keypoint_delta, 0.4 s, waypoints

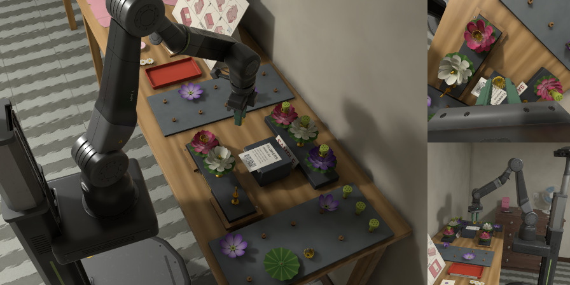R 86 1081 1028, 1 100 0, 40 -1 91, 26. Base. Camera 2060, 0 76 65, 100 0 0

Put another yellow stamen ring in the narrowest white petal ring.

R453501418503500503495500497 B500500500
